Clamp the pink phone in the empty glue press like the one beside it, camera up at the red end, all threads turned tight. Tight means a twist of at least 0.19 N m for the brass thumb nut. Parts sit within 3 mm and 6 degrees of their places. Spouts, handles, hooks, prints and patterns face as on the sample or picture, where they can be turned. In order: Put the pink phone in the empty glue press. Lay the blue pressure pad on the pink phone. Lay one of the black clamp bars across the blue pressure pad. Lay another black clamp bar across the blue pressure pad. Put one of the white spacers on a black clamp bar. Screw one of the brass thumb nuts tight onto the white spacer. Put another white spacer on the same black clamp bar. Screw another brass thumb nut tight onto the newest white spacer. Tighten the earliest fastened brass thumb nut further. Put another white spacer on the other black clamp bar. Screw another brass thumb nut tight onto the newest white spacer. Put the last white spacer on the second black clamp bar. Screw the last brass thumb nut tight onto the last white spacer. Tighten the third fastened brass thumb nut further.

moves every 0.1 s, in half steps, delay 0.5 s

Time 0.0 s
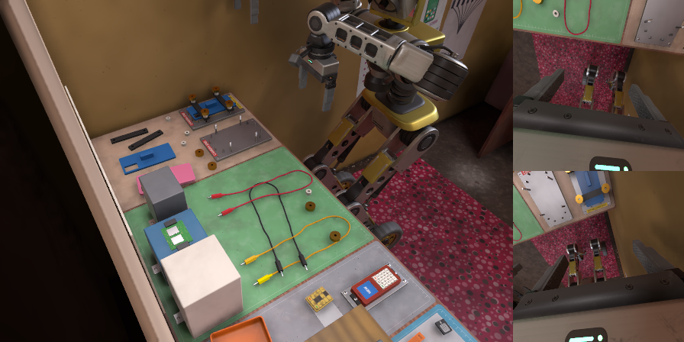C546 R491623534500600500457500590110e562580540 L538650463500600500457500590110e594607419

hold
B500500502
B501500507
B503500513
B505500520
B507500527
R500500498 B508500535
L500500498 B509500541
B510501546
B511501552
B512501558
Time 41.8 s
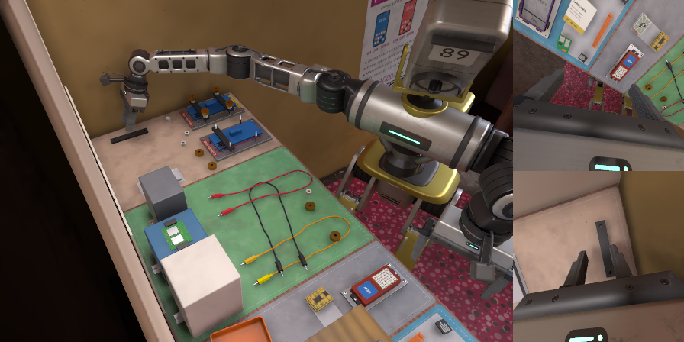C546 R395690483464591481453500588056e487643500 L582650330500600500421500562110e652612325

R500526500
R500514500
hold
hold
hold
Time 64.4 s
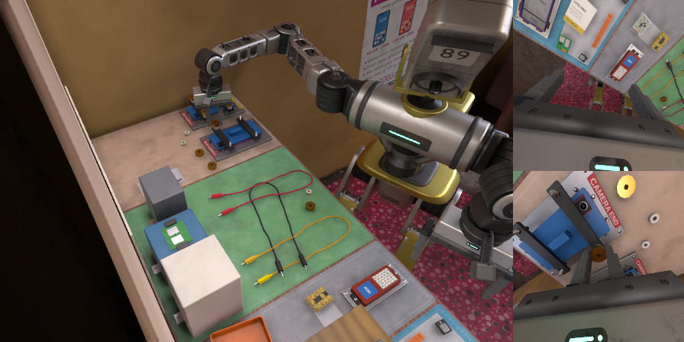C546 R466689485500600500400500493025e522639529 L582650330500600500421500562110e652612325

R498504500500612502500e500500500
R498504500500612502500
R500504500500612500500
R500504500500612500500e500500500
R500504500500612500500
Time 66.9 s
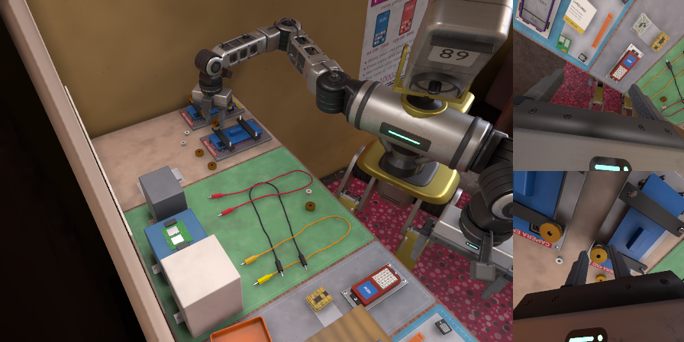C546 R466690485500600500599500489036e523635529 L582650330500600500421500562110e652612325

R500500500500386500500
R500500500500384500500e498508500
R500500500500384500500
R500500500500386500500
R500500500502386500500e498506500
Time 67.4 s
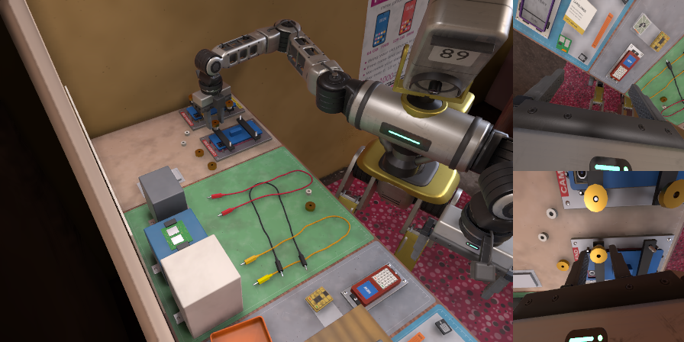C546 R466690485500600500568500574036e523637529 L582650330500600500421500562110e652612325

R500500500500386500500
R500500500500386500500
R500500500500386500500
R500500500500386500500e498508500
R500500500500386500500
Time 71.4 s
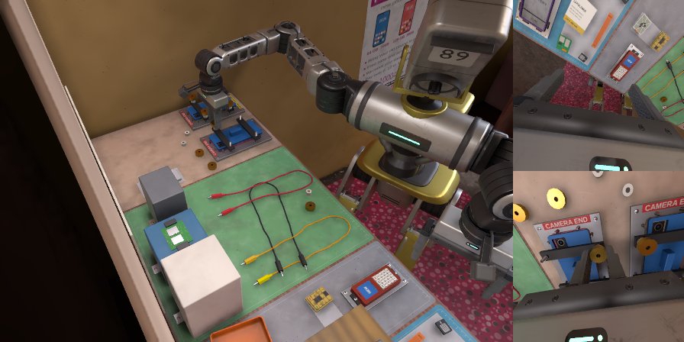C546 R466690485500600500462500592026e522638529 L582650330500600500421500562110e652612325

R498498500500614500500
R498498500500614502500
R498498502500614500500e500496500
R500498502500614500500
R500498502500614500500
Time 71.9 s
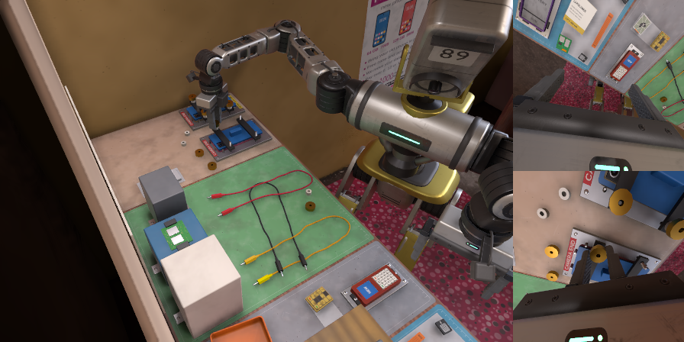C546 R466690485500600500553500585026e523637529 L582650330500600500421500562110e652612325

R500498502500614500500e502496500
R500498502500608500500
R500498500500568500500
R500498500500526500500
hold
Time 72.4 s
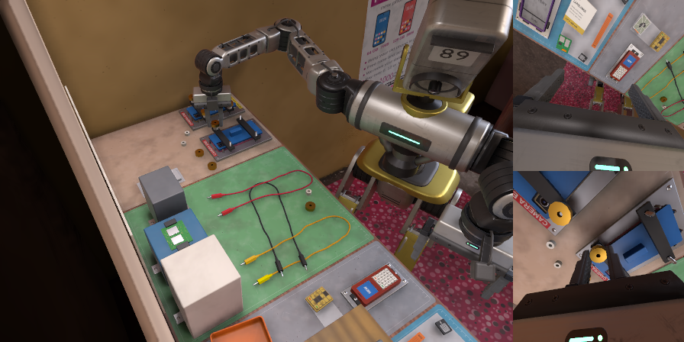C546 R466690485500600500599500487026e523635529 L582650330500600500421500562110e652612325

hold
hold
hold
hold
R500496500
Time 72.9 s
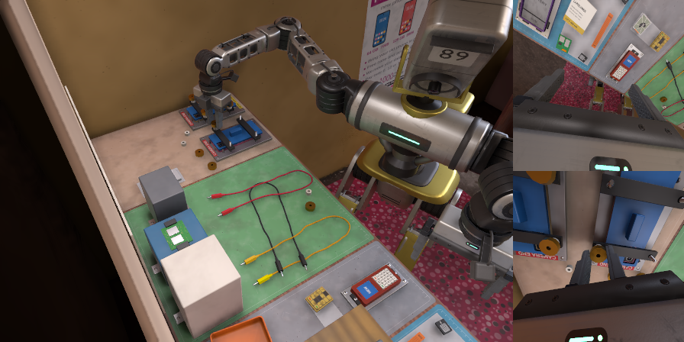C546 R466690485500600500580500440026e523635529 L582650330500600500421500562110e652612325

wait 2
R500496500500454500510
R500496500500408500500e502508502
R500496500500388500500
R500496500500386500500e502508502
R500496500500384500500
R500500500502384500500e502508502
R500502500502386500500
R502502500500386500500
R502500500500386498500e498506500
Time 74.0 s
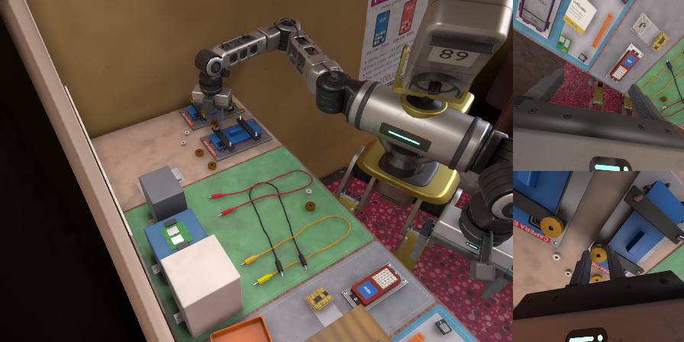C546 R466690485500600500600500499036e523636529 L582650330500600500421500562110e652612325

R500500500500386498500
R498500500500386500500e498506500
R500500500500386500500
R502500500502386500500e498510500
R500500500502386500500
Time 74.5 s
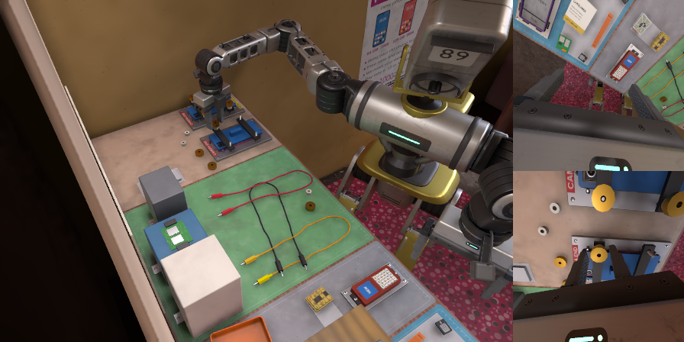C546 R466689485500600500551500586036e523637529 L582650330500600500421500562110e652612325

R500500500500386500500
R500500500500386500500e500504500
R500500500500386500500
R500500500500384500500
R500500500500384500500e498508500
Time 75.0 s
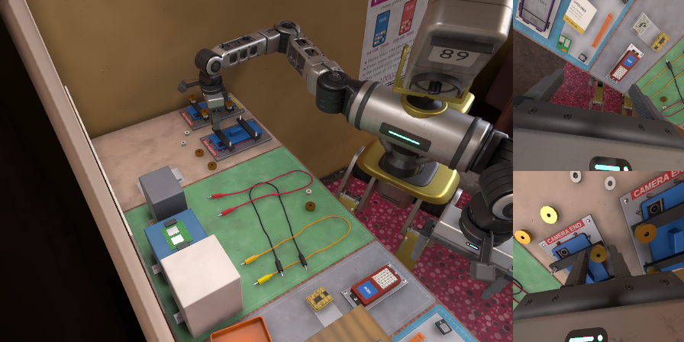C546 R466689485500600500451500587036e522639529 L582650330500600500421500562110e652612325

R500500500500386500500
R500500500500386500500
R500500500502386500500
R500500500500386500500e498508500
R500500500500386500500
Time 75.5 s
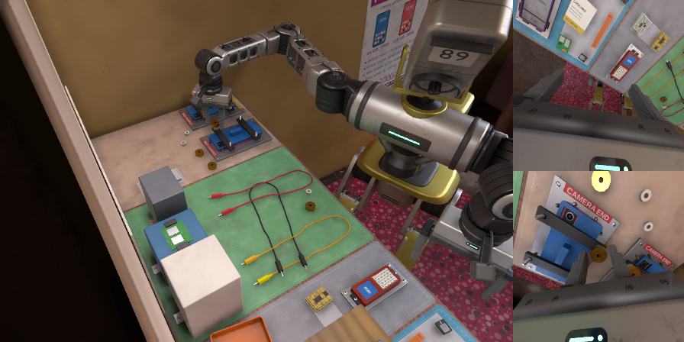C546 R466689485500600500401500511036e522639529 L582650330500600500421500562110e652612325

R500500500500386500500
R500500500500386500500e504504503
R500500500500386500500
R500500500500394500500
R500500500500432500500
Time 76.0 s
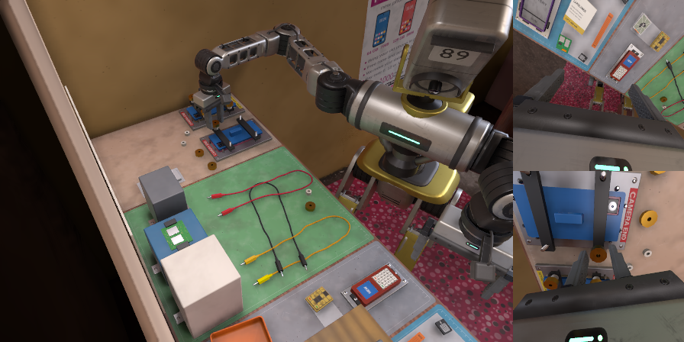C546 R466689485500600500449500414036e522641529 L582650330500600500421500562110e652612325

R500500500500474500500
hold
R500500500500500500500
hold
R500500500500508500464
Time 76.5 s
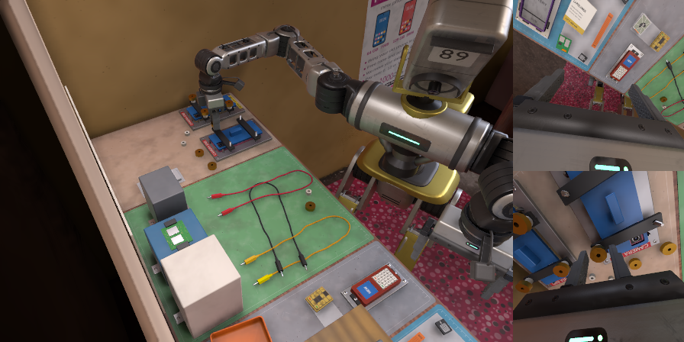C546 R466689485500600500543500410036e522641529 L582650330500600500421500562110e652612325

R500500500500546500500e498506500
R500500500500588500500
R500500500500610502500
R500500500500614500500e500496500
R500500500500614500500
R500500500500614502500e500504500
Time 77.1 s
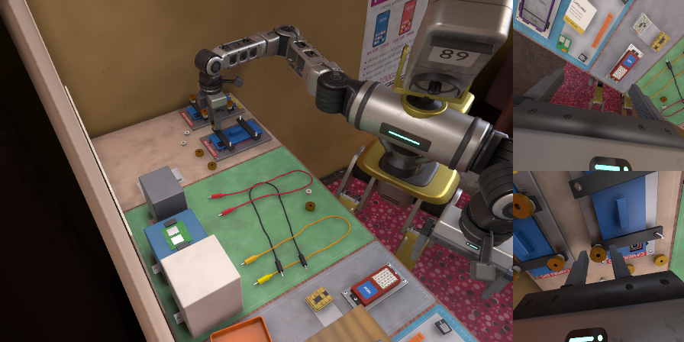C546 R466689485500600500543500410025e522641529 L582650330500600500421500562110e652612325

R500500500500616502500
R500500500500616502500
R500498500500614502500
R500498500500614502500e502498500
R500498500500614502500
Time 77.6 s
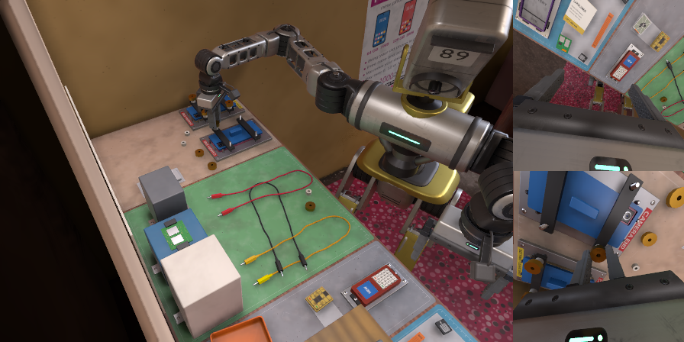C546 R466690485500600500448500415025e522641529 L582650330500600500421500562110e652612325

R500498500500614502500
R500498500500614502500e502496500
R500498500500614502500
R500498500500616502500e500504500
R500498500500616502500
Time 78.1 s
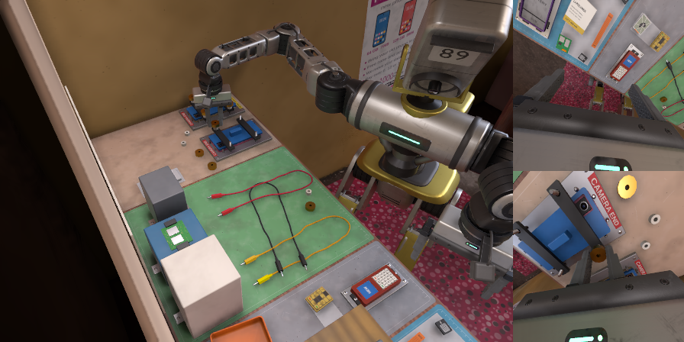C546 R466690485500600500400500503025e522639529 L582650330500600500421500562110e652613325

R500498500500614502500
R500498500500614502500
R500498500500614502500e502500500
R500498500500614500500
R500498500500614500500
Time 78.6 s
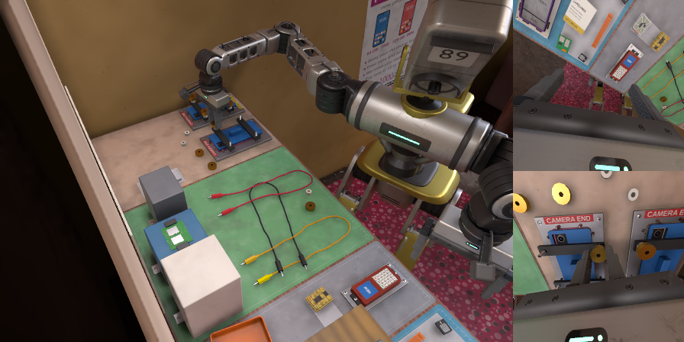C546 R466690485500600500444500583025e522639529 L582650330500600500421500562110e652612325

R500498500500614500500e502492500
R500498500500616500500
R500498500500616500500e500498500
R500498500500614500500
R500498500500614500500
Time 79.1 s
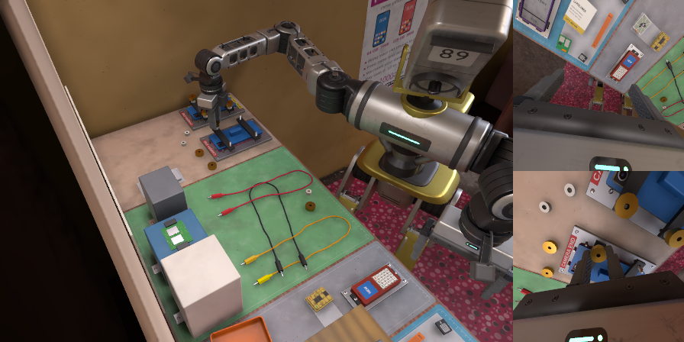C546 R466690485500600500552500585025e523637529 L582650330500600500421500562110e652612325

R500498500500614500500e500496500
R500498500500606500500
R500498500500568500500
R500498500500526500500
hold
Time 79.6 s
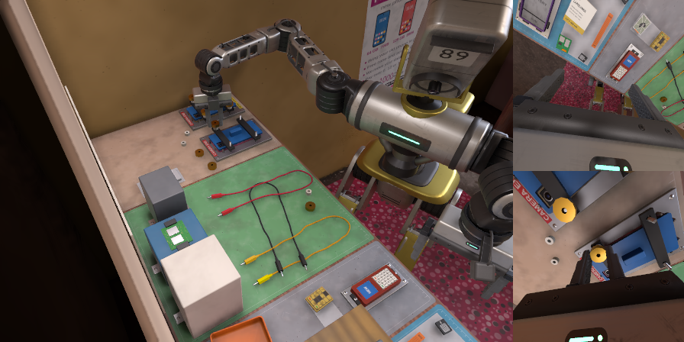C546 R466690485500600500600500508025e523636529 L582650330500600500421500562110e652612325

hold
R500498500500454500511
R500498500500408500500e498508500
R500498500500388500500
R500500500500386500500
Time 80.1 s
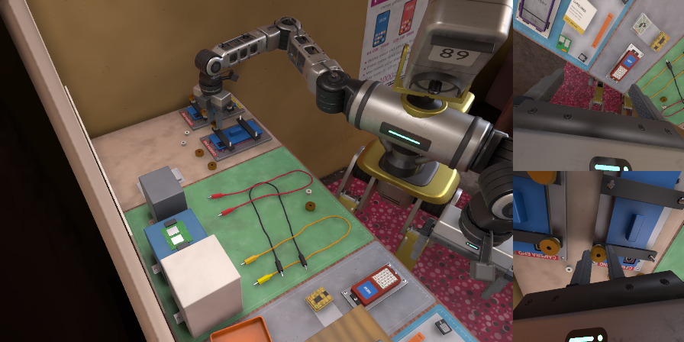C546 R466690485500600500580500440025e523635529 L582650330500600500421500562110e652612325

R500500500500386500500e498508500
R500500500500386500500
R500500500500384500500
R502500500502384500500e498510500
R500500500502386500500
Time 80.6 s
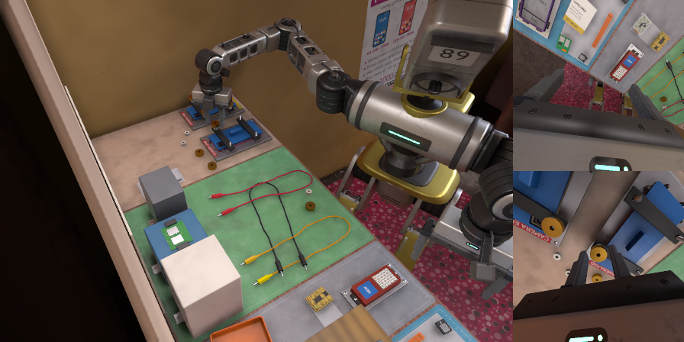C546 R466689485500600500599500489036e523636529 L582650330500600500421500562110e652612325

R500502500500386500500
R500500500500386500500
R500500500500386500500e500504500
R500500500500386500500
R500500500500386500500e498510500
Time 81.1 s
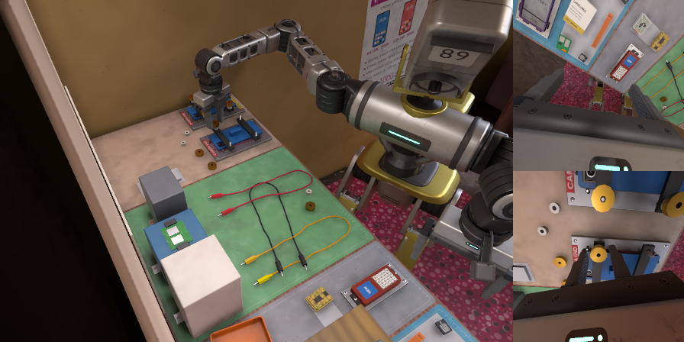C546 R466689485500600500550500586036e523638529 L582650330500600500421500562110e652612325

R500498500502386500500
R500500500502386500500
R500500500502386500500e498506500
R500500500500386500500
R500500500500384500500
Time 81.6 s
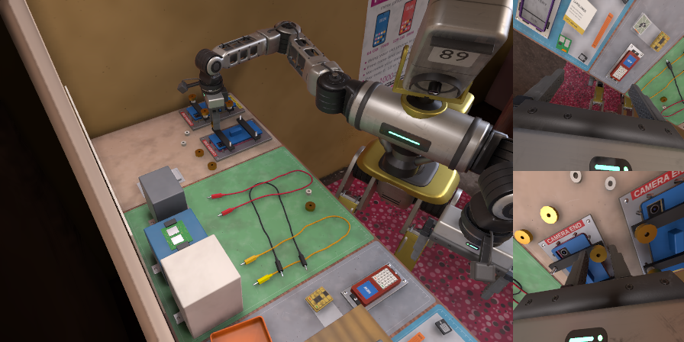C546 R466690485500600500460500592036e523638529 L582650330500600500421500562110e652613325

R500502500500386500500e500504500
R500500500500386500500
R500500500502386500500
R500500500502386500500e498504500
R500500500500386500500
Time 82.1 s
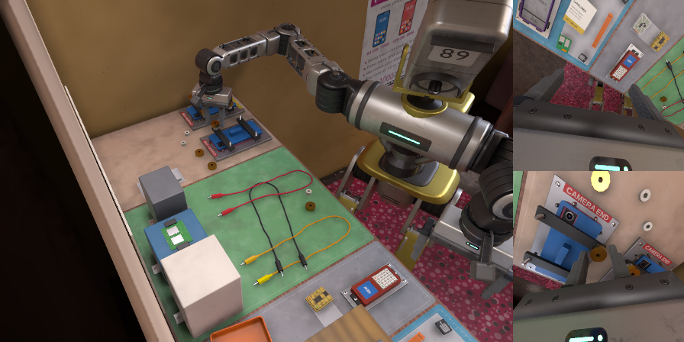C546 R466689485500600500400500501036e522640529 L582650330500600500421500562110e652612325

R500500500500386500500e498510500
R500500500500386500500
R500500500500384500500
R500500500500392500500
R500500500500432500500e500502500
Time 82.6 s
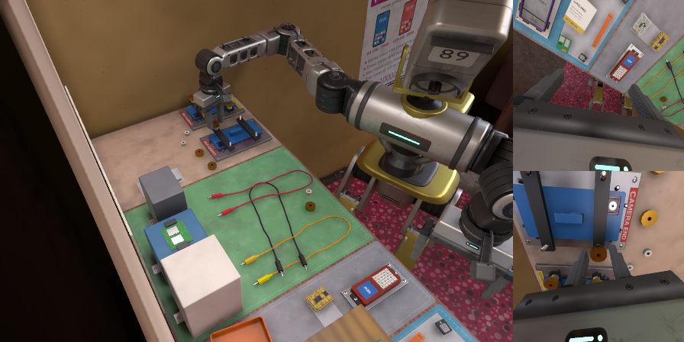C546 R466689485500600500449500414036e522641529 L582650330500600500421500562110e652612325

R500500500
R500500500500496500500
hold
R500500500
hold
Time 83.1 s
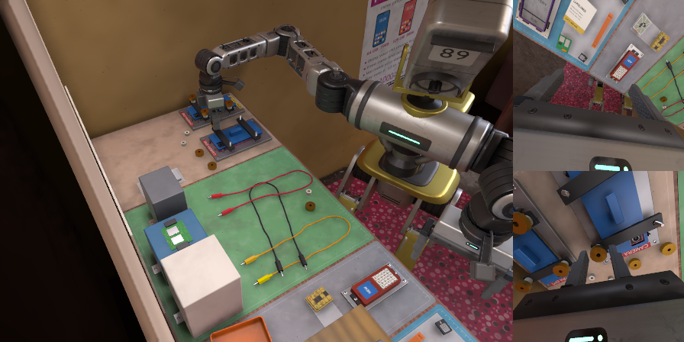C546 R466689485500600500538500407036e522641529 L582650330500600500421500562110e652612325

hold
hold
hold
R500502500
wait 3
R500500500500546500464
R500500500500594500500e500498500
R500500500500614500500
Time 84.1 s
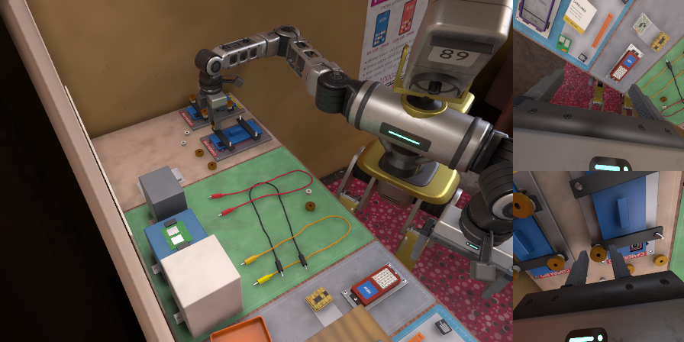C546 R466690485500600500548500412036e522641529 L582650330500600500421500562110e652612325

R500498500500614500500e498504500
R500498500500614500500
R500498500500614500500
R500498500500614500500e500496500
R500498500500614500500
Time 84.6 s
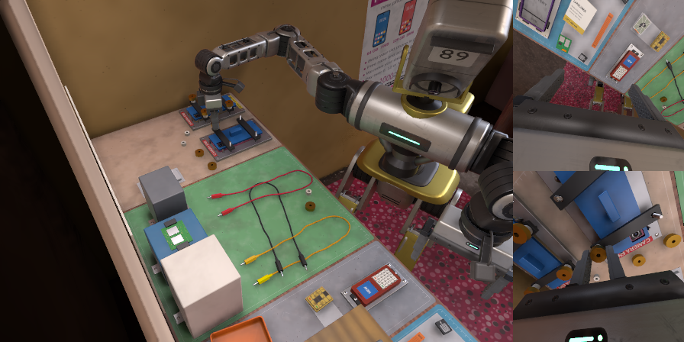C546 R466690485500600500507500400026e522641529 L582650330500600500421500562110e652613325

R500498500500614500500
R500498500500616500500e500496500
R500498500500616500500
R500498500500614502500e500504500
R500498500500614502500
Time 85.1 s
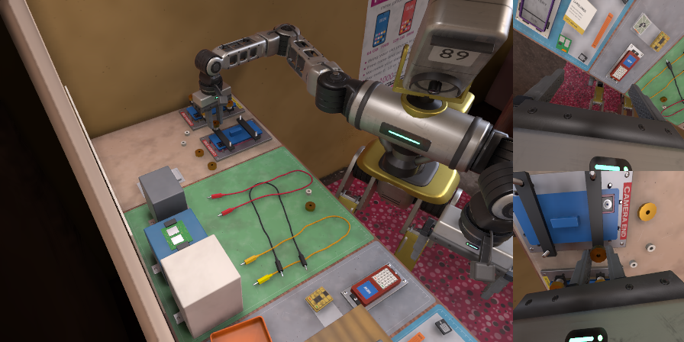C546 R466690485500600500412500452026e522640529 L582650330500600500421500562110e652612325

R500498500500614502500
R500498500500614502500
R498498500500614502500e500500500
R498498500500616502500
R498498500500616502500
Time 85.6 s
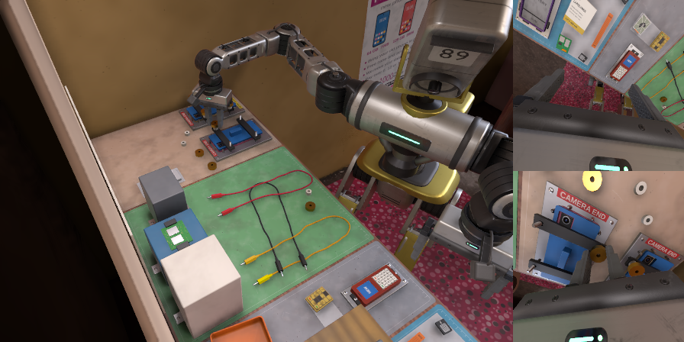C546 R466690485500600500415500552026e522640529 L582650330500600500421500562110e652612325

R500498500500614502500e504494501
R500498500500614502500
R500498500500614500500e500498500
R500498500500614500500
R500498500500614500500e500498500
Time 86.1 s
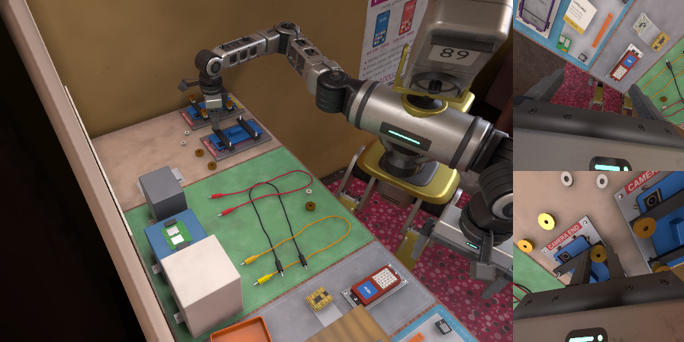C546 R466690485500600500503500600026e522638529 L582650330500600500421500562110e652612325

R500498500500614500500
R500498500500616500500
R500498500500616500500e500496500
R500498500500614500500
R500498500500606500500
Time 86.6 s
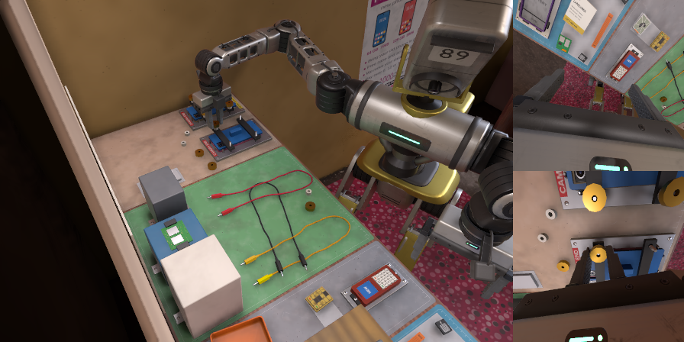C546 R466690485500600500588500548026e523637529 L582650330500600500421500562110e652612325

R500498500500568500500
R500498500500526500500
hold
hold
hold
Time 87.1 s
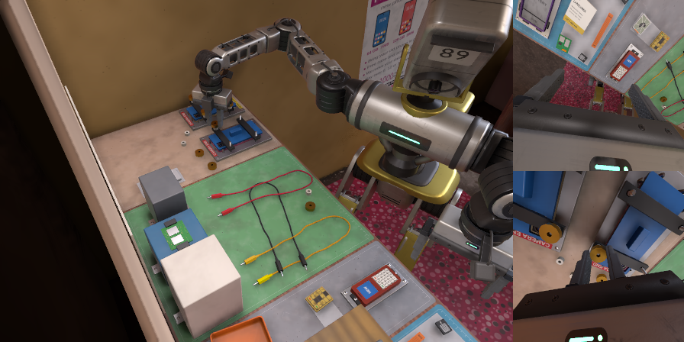C546 R466690485500600500591500458026e523636529 L582650330500600500421500562110e652612325

hold
R500496500
hold
hold
R500496500500500500512
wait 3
R500490500
R498470500e496508499
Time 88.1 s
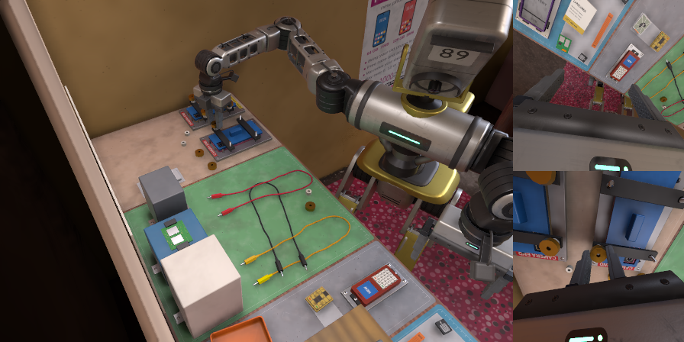C546 R466690485500600500580500440038e523635529 L582650330500600500421500562110e652612325

R476462489500494500500
R435468476500482500500
R407484464500474500500
R396502460500474500500
R413520467500476500500
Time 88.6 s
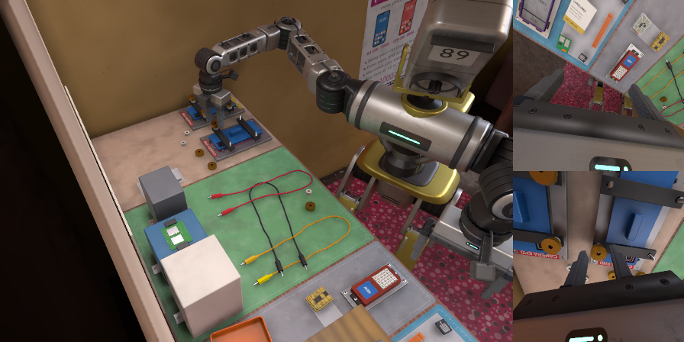C546 R466687485500600500580500440038e522635529 L582650330500600500421500562110e652612325

R441538479500480500500
R469538490502486502500
R488522498
hold
R500500502500500500500
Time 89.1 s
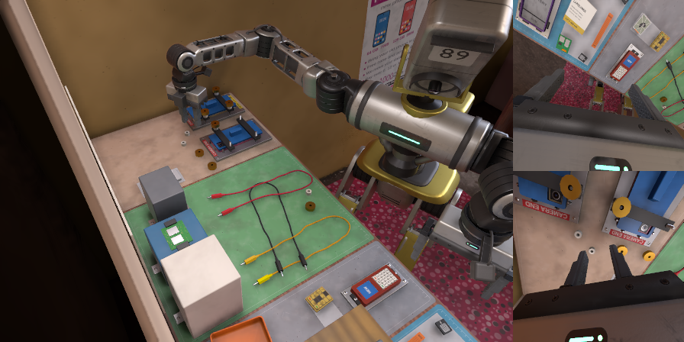C546 R444684476501600500590499457038e503637517 L582650330500600500421500562110e652612325

hold
hold
R501528496500500500490
R499556496
R499560496
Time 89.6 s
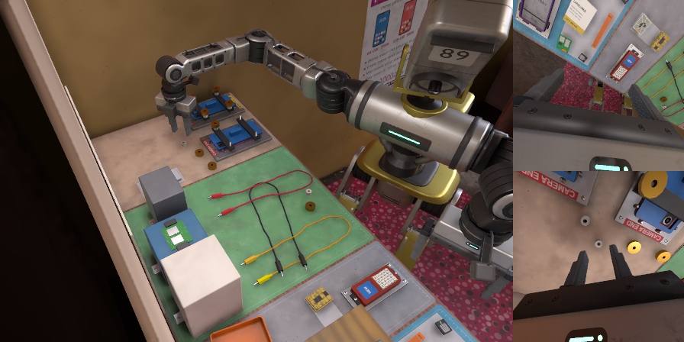C546 R440689475500600500593500463038e500638515 L582650330500600500421500562110e652612325

R500544500
R500524500
hold
hold
hold
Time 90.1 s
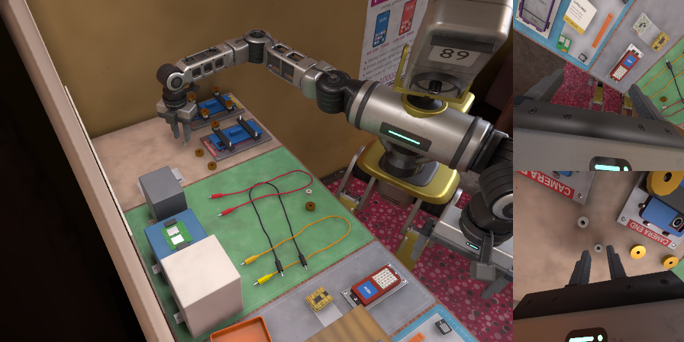C546 R440696475500600500593500463028e500638515 L582650330500600500421500562110e652612325

R500500500500500500472
hold
hold
hold
R500488500
R500470500
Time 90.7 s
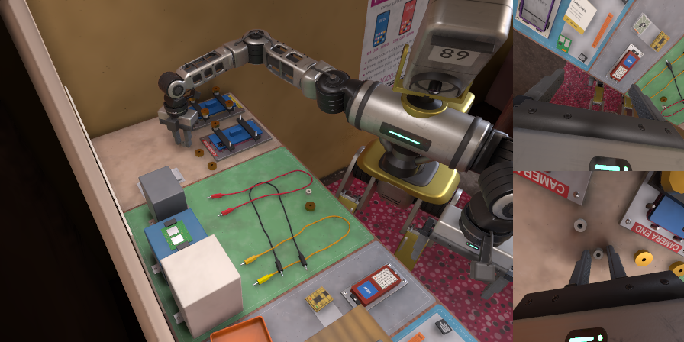C546 R440701475500600500593500463028e499638515 L582650330500600500421500562110e652612325

R505444495500492500500
R516422483500476500500
R529420463500466500500e500504500
R546438441500464500500e493510495
R557460427500464500500
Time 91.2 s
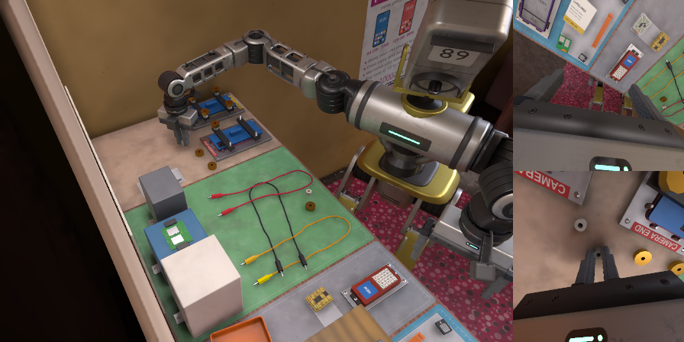C546 R440699475500600500593500463014e499638515 L582650330500600500421500562110e652612325

R562476420500464498500
R565486417500462498500
R565488415500462500500
R567486417498464500500
R567486417498464498500
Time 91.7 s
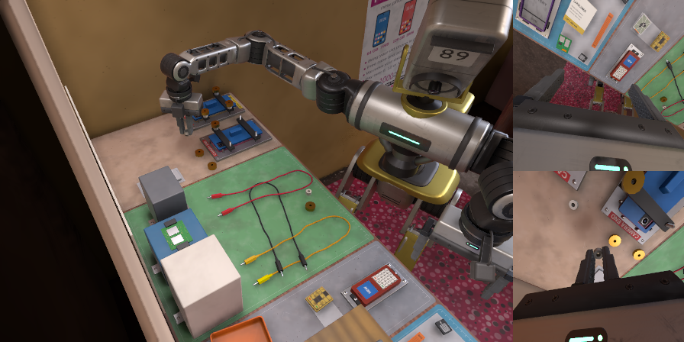C546 R449681463499600500599501490014e499639514 L582650330500600500421500562110e652612325

R565488417500464498500
R565488417500464500500
R565486417498464500500
R565486417498464500500
R565488417500464498500e460504413
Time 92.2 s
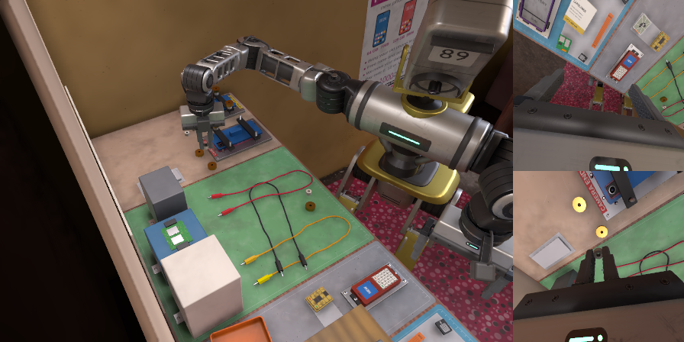C546 R467677441500600500597500524014e492641506 L582650330500600500421500562110e652612325

R565486417500462498500e465498408
R559488424500466500500e475486416 Le500498502
R548490438500472500500e484478432
R532492459498482500500e492480454
R514496482e497488483 Le500504498
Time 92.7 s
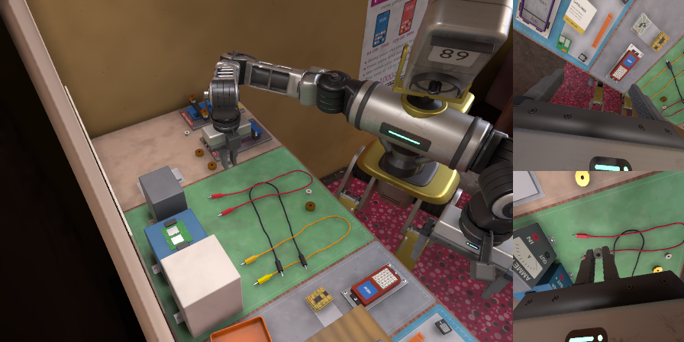C546 R484674419500600500584500555014e480644486 L582650330500600500421500562110e652612325

R503502496
hold
hold
hold
hold
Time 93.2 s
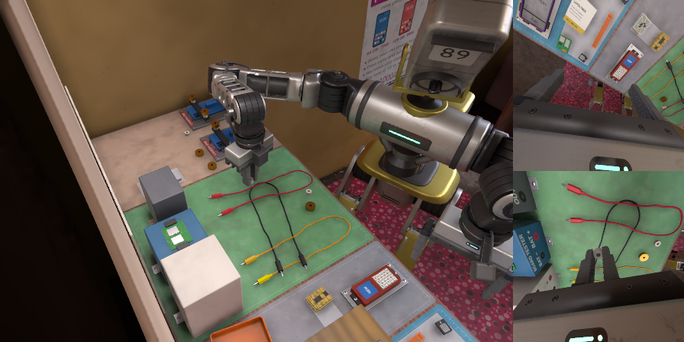C546 R495671405500600500570500571014e476640471 L582650330500600500421500562110e652612325

hold
R500502500
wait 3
B500500497
B500500488
B499500475
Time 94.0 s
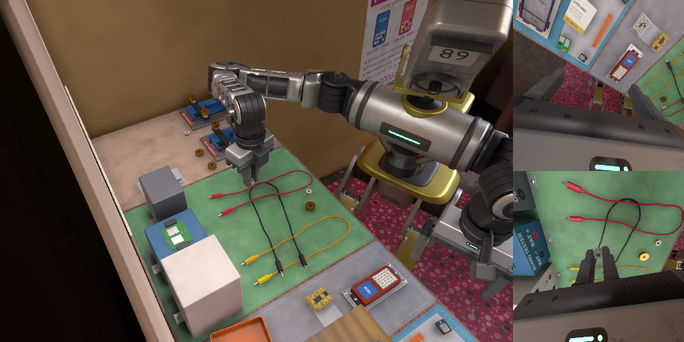C546 R495672405500600500570500571014e476640471 L582650330500600500421500562110e652612325

R498500502 L498500502 B499500461
B498500450
B498500440
R500500502 B498500432
B498500426
L498500500 B498500423
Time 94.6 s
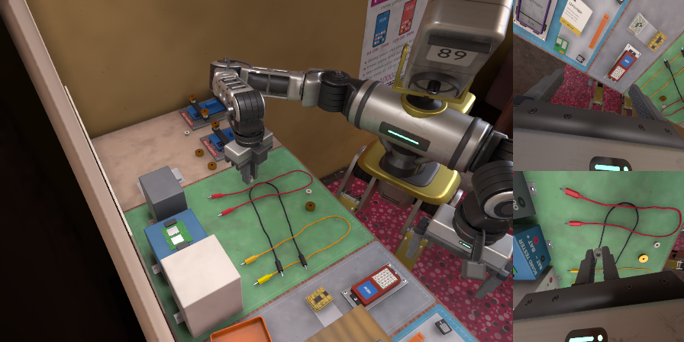C546 R494672411500600500574500568014e479640480 L577650331500600500425500566110e644612322

B498500423
B498501425
B498501430
B498500437
B499500446
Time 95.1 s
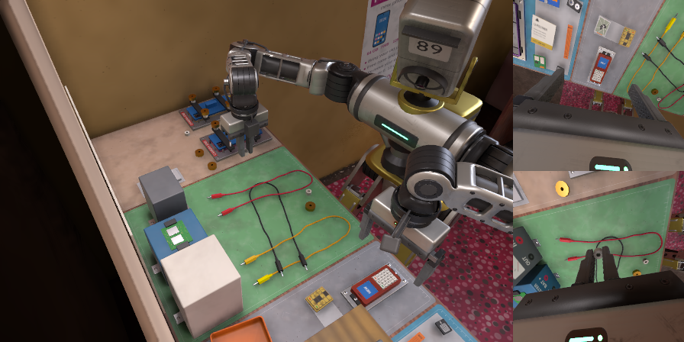C546 R491672435500600499586500550014e491640504 L556650340500600500440500580110e622612316

B499500457
R500500498 L502500498 B499500470
L502500498 B500500483
R498500498 L502500498
hold
